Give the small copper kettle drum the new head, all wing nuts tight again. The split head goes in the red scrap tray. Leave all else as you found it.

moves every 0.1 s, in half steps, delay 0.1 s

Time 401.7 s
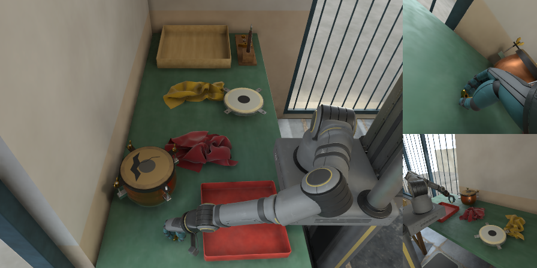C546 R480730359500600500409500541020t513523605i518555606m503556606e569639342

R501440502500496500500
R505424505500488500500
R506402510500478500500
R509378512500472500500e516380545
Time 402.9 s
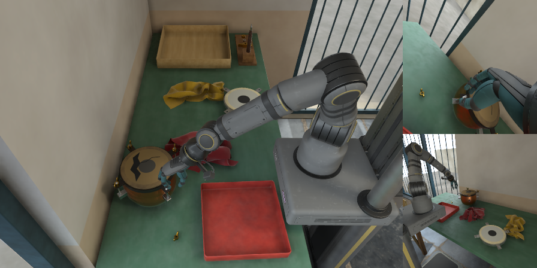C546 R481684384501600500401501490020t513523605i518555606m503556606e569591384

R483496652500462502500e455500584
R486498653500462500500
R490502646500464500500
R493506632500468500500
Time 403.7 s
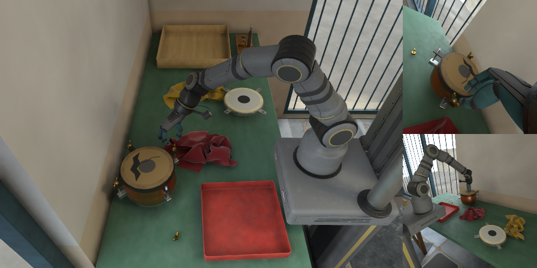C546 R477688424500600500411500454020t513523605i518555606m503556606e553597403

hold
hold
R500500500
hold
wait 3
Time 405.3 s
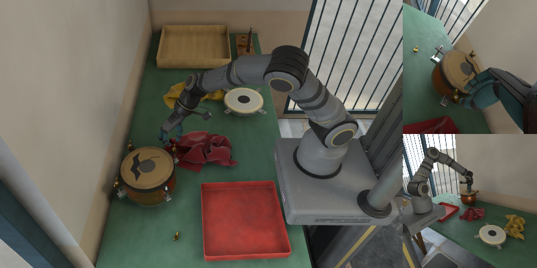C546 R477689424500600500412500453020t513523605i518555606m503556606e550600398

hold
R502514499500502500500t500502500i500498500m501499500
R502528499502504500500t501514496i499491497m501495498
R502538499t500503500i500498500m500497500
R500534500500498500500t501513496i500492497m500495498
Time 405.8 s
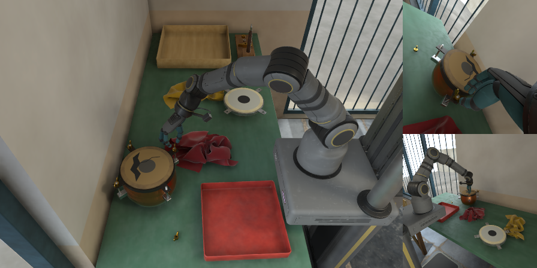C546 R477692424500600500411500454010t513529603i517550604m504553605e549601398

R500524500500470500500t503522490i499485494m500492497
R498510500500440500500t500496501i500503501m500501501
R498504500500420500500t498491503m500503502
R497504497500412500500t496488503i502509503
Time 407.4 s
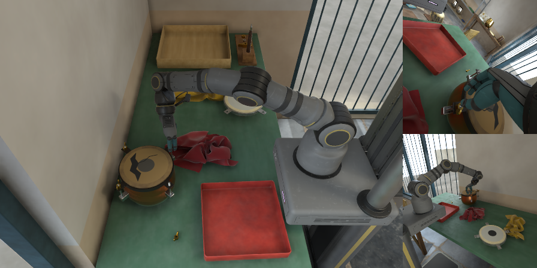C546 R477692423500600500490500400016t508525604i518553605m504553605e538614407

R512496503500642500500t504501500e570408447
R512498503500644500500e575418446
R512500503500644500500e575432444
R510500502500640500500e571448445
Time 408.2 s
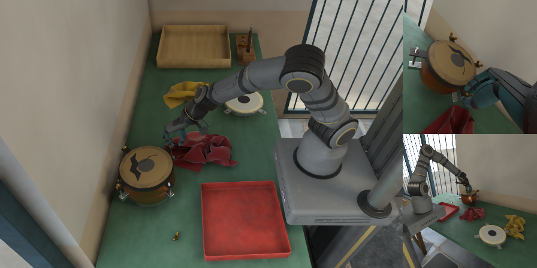C546 R480691424500600499401500510014t513526604i518553605m504553605e557595391

R496500499502594500500
R492496498504594501500
R492494498504602501500
R492496498504612499500
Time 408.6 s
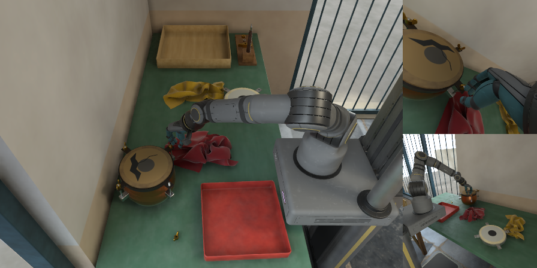C546 R480691424500600498428501569014t513526604i518553605m504553605e556616360

R492498500502626499500e460668453
R492500500502634499500e441632507
R495502503502608499500
R500502502502562499500
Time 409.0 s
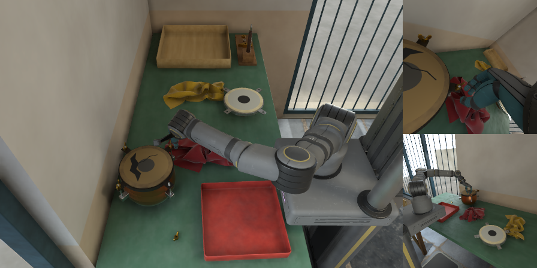C546 R479691423500600500495500600014t513526604i518553605m504553605e548641356

hold
R501500502500504500500
hold
hold
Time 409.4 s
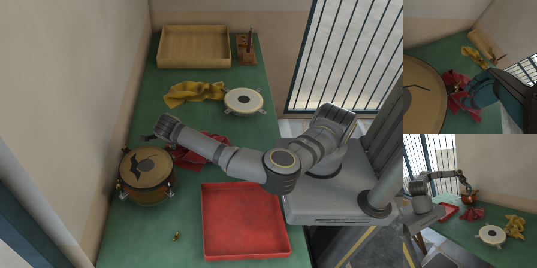C546 R479691423500600501513499599014t513526604i518553605m504553605e546642357

hold
R498500501500478500500t500497500i500502500m500503500
R495498505500452500500
R490498506498418500500i500502500m500502500e534454477
R490498508498394500500t500499500
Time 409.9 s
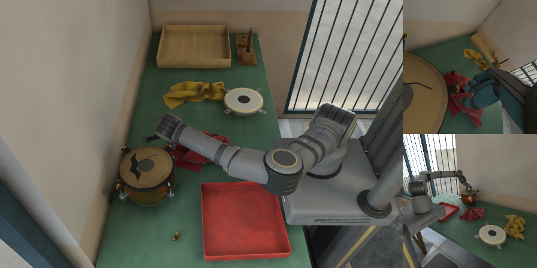C546 R478691423500600501501499600017t513524604i518554605m504555605e548640356

R489498510500382500500
R491500512500380502500
R491500512500384502500e512328622
R491500510500390502500e509338671
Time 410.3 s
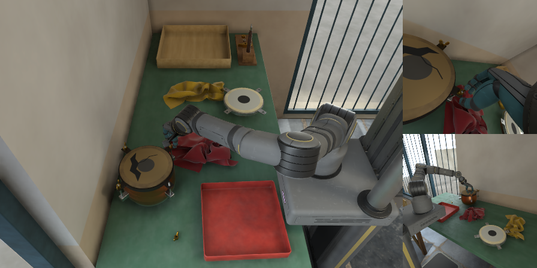C546 R476691425501600499438501579019t513523604i518555605m504555605e553622359

R489496510500394502500e511376688
R488490507500396502500e506422666
R488492509499408504500
R490512506499436504500
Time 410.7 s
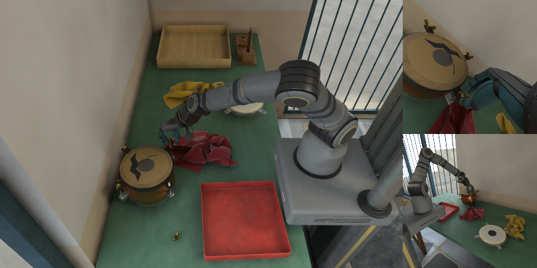C546 R475692426501600500401501517019t513523604i518555605m504555605e553598393

R493530503500466502500
R498536501
R498528501
hold
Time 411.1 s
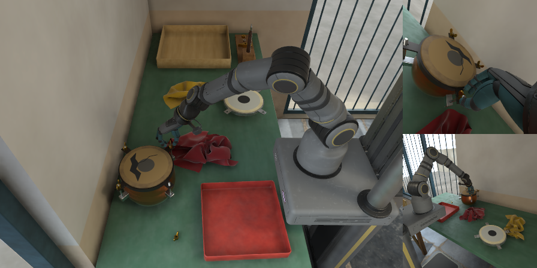C546 R474695427500600501400500495019t513523604i518555605m504555605e550599396

R500506502
hold
hold
Rt500504500i500496500m500495500
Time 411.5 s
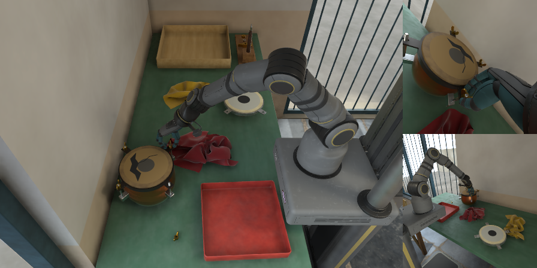C546 R474697427500600500400500495019t513523604i518555605m504555605e549600397

Rt500505500i500495500
Rt500505500i500495500m500494500
Rt500499500i500495500m500494500
Rt500499500i500495500m500494500
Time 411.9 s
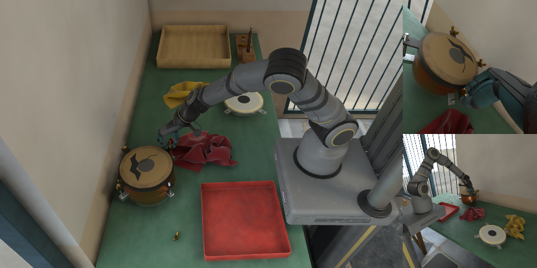C546 R474697427500600500400500495012t513526605i518550605m504550606e549600397

Ri500495500m500494500
R500500500i500494500
Rt501508498i500496498m500497498
Rt503530487i499482490m501491494
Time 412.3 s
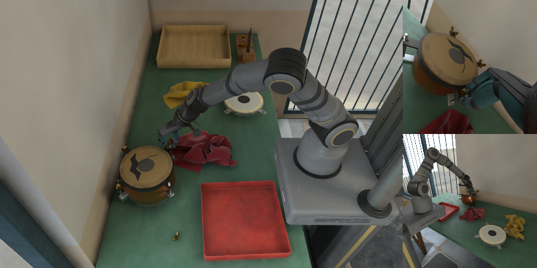C546 R473697427500600500400500495009t513524605i518546606m503545606e549600397

Rt507545471i498471480m501484489
R502500500500494500500
R501498504500480500500t504540474i499476484m501482489
R503498505498460500500t502538472i498474482m501480487
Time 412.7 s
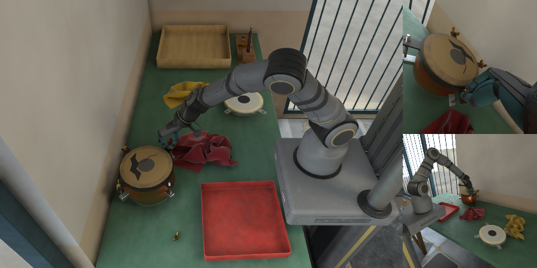C546 R474697426500600500400500491000t518533602i517542604m503545605e549601397

R503498503498444500500t503540467i498471478m502478486
R503498503500432500500i498471477m502480486
R503498503500422500500t501540467
R503498503500412500500e465540535
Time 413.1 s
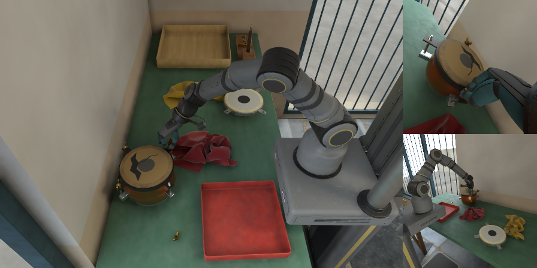C546 R474698426500600500408500460000t521535602i517542604m503542604e547603401

R503498503500408500500t497536470i498470476m501484488
R505498505500406500500
R505498505500406500500t494534471i498469475m501488491
R506496508500418500500t492533473m500493495
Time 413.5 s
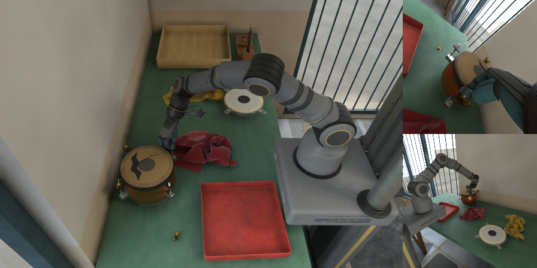C546 R474698426499600500449500414000t525541599i517542604m504529595e539612409

R504496507500448498500
Rt497533471i498467476m500499502
hold
Rt494524478m501497499
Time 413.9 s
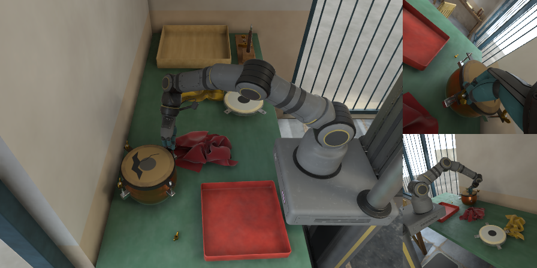C546 R474698426500600500470500404000t526559588i516533600m504527596e537617412

Rt494511492i498478483m501498499
Rt493508496i498480486m500500501
Rt492506498i498483488m500502502
R503494503t493505498i499484489m499504503
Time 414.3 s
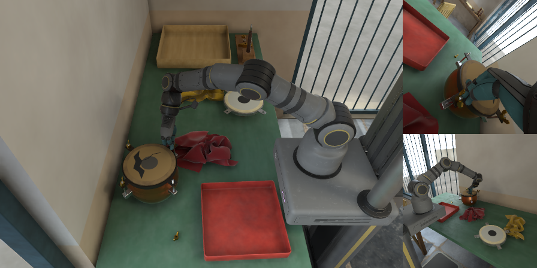C546 R474697427500600500470500405000t527557591i517534601m505526596e537617412

R501478502t491495504i500494496m499510505
R501462502500506500500t488479511i500509502m499519507
R503456503500518502500t488472513i500517503m499522507e514472485
R505466505500532500500t489473513i500518503e521466482
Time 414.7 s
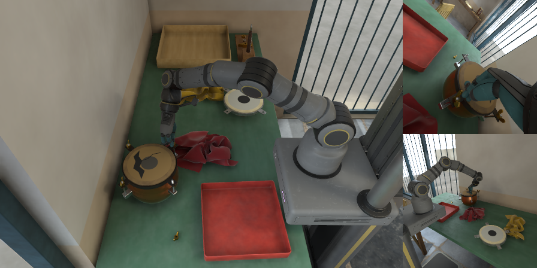C546 R474693427500600500468500405000t526554593i516535601m504539602e538615412

R506482508500544500500i499516503e523464481
R505492512500552500500t491484506e525462483
R507496512500556500500t495493502i500503501
R505498512500556500500t497497500
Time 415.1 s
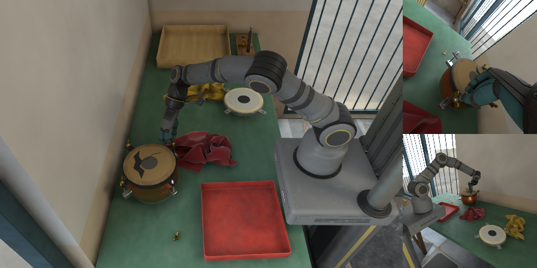C546 R475690429500600500441500420012t516528606i516552604m503552605e543607408

R507498512500556500500i501500501
R505498512500554500500t499500499
R506498510500550500500
R504500507500540500500i501500500
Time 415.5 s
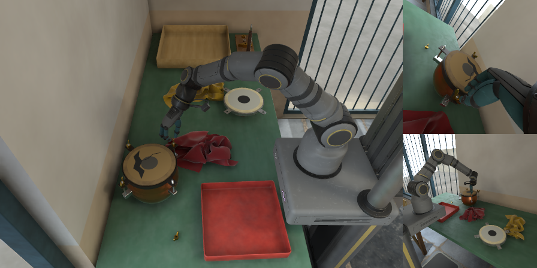C546 R476690430500600500419500441013t514527605i516552605m503552605e546603405

R505500505500524500500t499500500
hold
R500500502500502500500
hold
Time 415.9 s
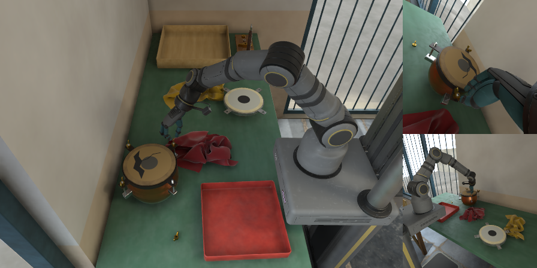C546 R477690431500600500412500453012t513527605i517552605m503552605e549600404

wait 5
R500500498
hold
hold
hold
R498512500
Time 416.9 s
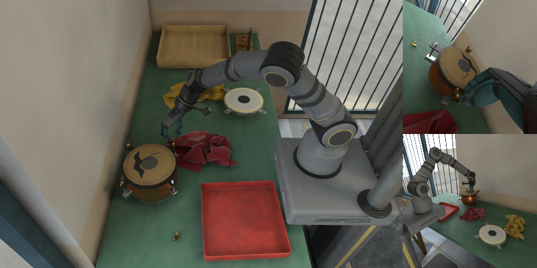C546 R477690431500600500412500453012t513527605i517552605m503552605e549600404

R499524498
R499532498
R500528498500496500500
R500518498500478500500
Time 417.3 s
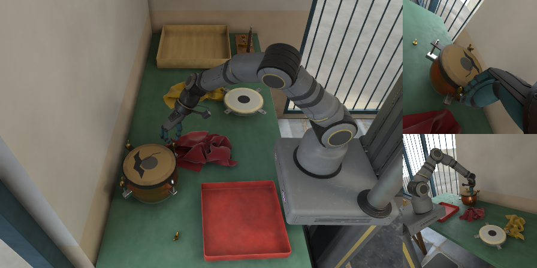C546 R477694430500600500412500452012t513527605i517552605m503552605e547602404

R498508500500456500500e476528513
R498502501500444500500
R498500500500444500500
R500500500500452500500
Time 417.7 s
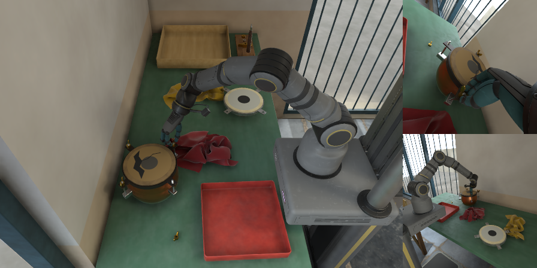C546 R477696430500600500429500429012t513527605i517552605m503552605e543607407

R500500500500458500500
R500500500500462500500i500499501
R500500500500466500500t499500499
R500500500500476500500i501498500
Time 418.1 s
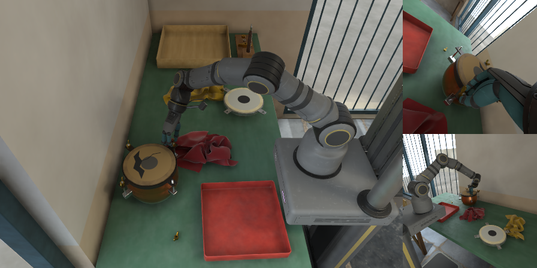C546 R476695430500600500449500414014t514526605i517553606m503552605e540611410

Rt498501499
Rt497502499i501497499
Rt496502499
Ri501497499
Rt495503499i501496499
hold
Rt494503499
R502498499500490500500t494504499
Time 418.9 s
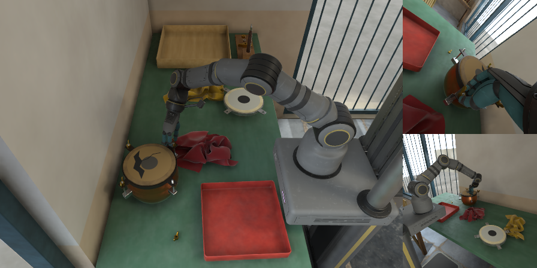C546 R476696430500600500453500412014t515526604i518553606m503552605e540612411

R502498499500480500500i501495499
R502500499500472500500t493504499
R502500500500472498500t492505499
hold
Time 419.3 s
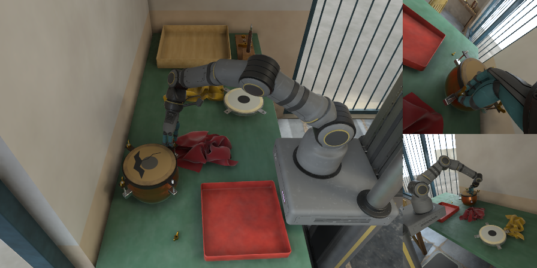C546 R476695430500600500465500406015t516525605i518553606m503552605e538615412

R502500500500490500500t490506498i500494499
hold
Rt489506497i501493498
Rt489507497
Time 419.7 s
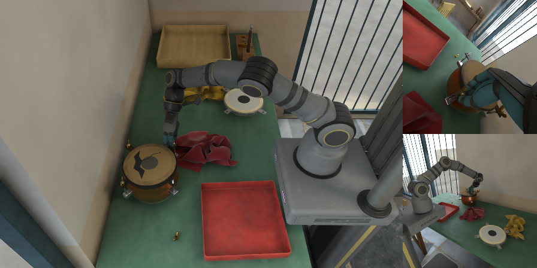C546 R476695430500600500468500405014t516525605i517553606m503552605e538615413

R500500500500496500500t488507497
R500500500500486500500
R500500500500474500500t489508497
R500500500500466500500t490508497i500494498
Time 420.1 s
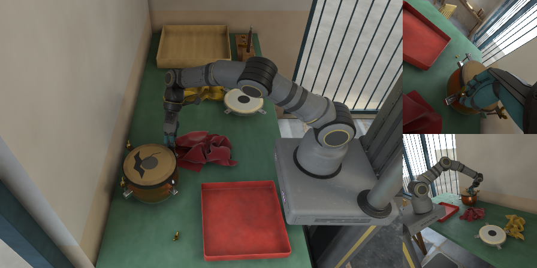C546 R476696430500600500472500404013t512526605i519551605m503552605e538616413

R498498500500462500500
R499498498500458500500t498504499
R499498498500458500500t501503499i499499499
R499498498500470500500t502502500i499500500
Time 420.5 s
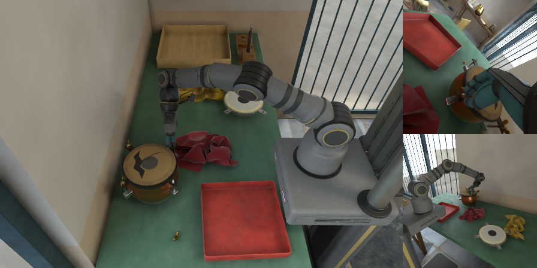C546 R477696430500600500495500400007t505530603i519547604m503552605e536620415

Rt504502500i499501500
Rt504502500i500503501
Rt505502500i500504501
R500500500
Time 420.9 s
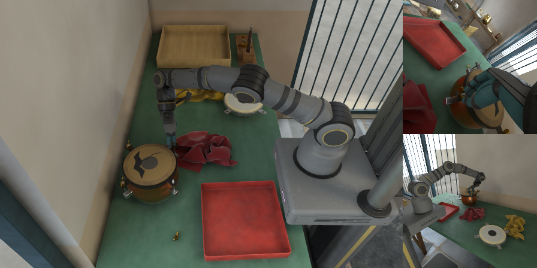C546 R476695429500600500505500400009t508529604i518549604m503552605e534623416

Rt504499500i500504501m500502500
Rt503498500
Rt503498500
Rt501497500
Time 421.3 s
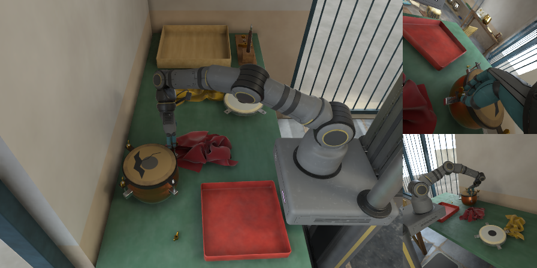C546 R476695429500600500505500400013t513528604i518553605m503553605e534623416

hold
R501490502
R501480502500508500500t499499501e502490492
R501474502500546500500e517456479
R502476500500592500500t499500500e535422463
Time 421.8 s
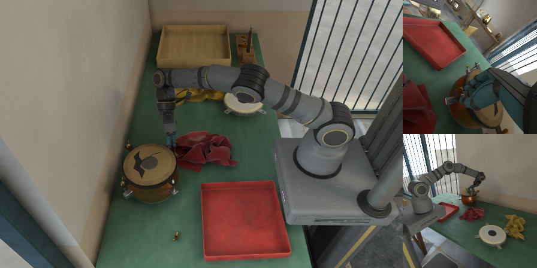C546 R476694430500600500504500400016t513525604i518553606m503553605e535623416

R510482500500626500500e557396452
R518490500500638500500e569396444
R525496500500640500500e575406442
R525500498500640500500e579420443
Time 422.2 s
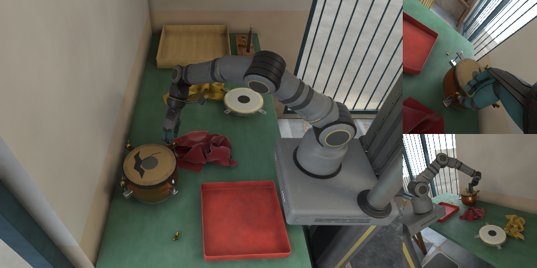C546 R478691429500600500434500425016t513525604i518553606m503553605e546603406

R523500497500640500500e575436444
R519500498500638498500
R512502501500624498500
R506502501500610498500e519502420
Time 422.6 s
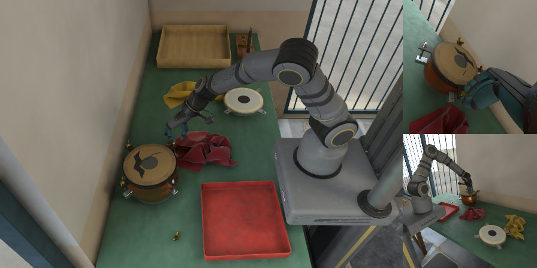C546 R482691429501600499400501501016t512525604i518553606m503554605e558594396

R502504500502598499500
R496502501502596499500
R492496500504596501500
R487492501504602501500
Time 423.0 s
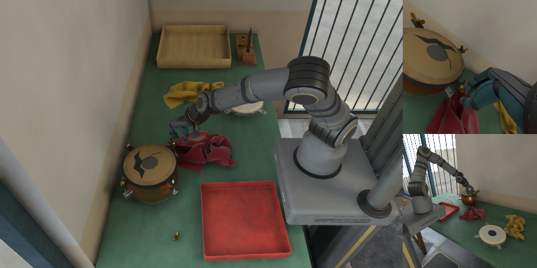C546 R483692429501600498419502559016t512525604i518553606m503554605e555606371

R484492500504614499500
R481502502505614497500
R479524503504582499500e459626484
R482536508502528500500
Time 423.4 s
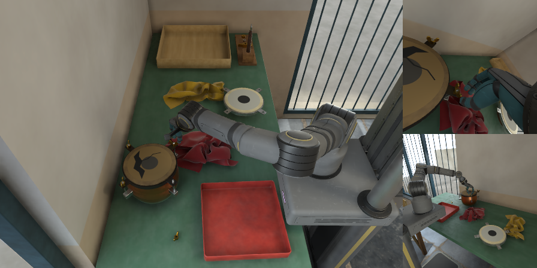C546 R480691429500600499465501594016t512525604i518554606m503554605e551629357

R486530507500456500500
R493514504498406500500
R499504504500388500500
R501502504500394502500e516332615
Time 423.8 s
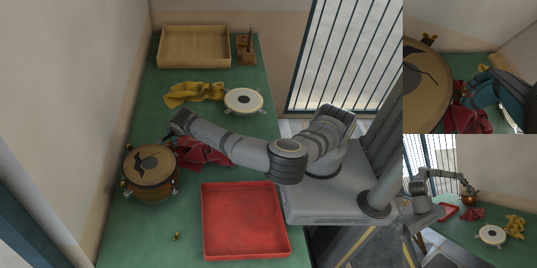C546 R477696430501600499457501590016t512525604i518554606m503554605e549630359

R501502504500404502500
R500498502500408502500
R498492501501408502500
R496490501501402502500i500498499
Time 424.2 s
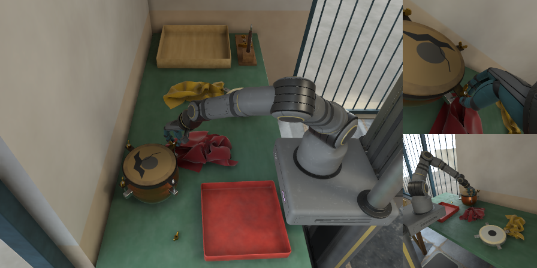C546 R478697430501600499410501543017t513525604i518555606m503554605e552599389

R494492501500388502500
R494496499498374501500
R496498499498364501500e451544558
R498498500498362500500
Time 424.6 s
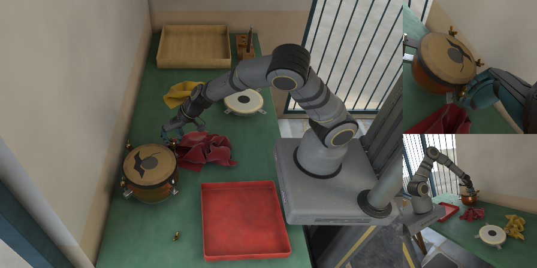C546 R477696430500600501401501486017t513524604i518554605m503554605e550599400

R500500498498362500500t499502500
R500500498499362498500
R502500499499362498500t498503500
R502496500499380498500i500499500e453588540
